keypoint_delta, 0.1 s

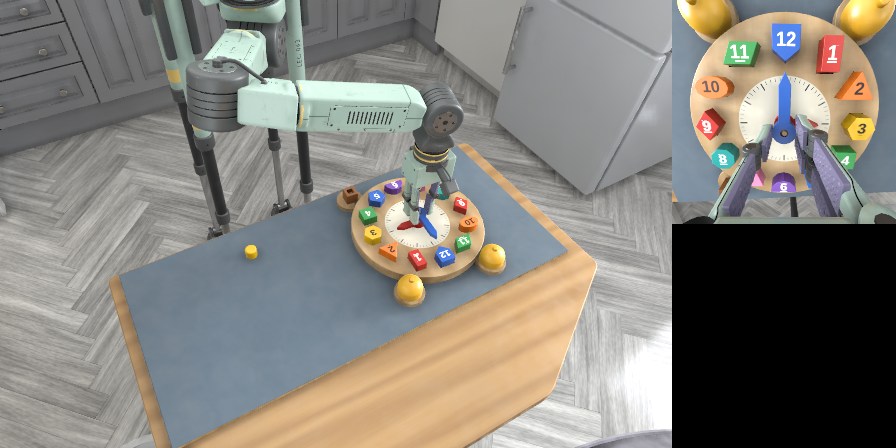R 171 761 704, 0 100 0, -91 0 -41, 28. Base. Camera 838, 0 75 66, 100 0 0

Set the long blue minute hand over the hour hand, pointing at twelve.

R500506500492500496508500504
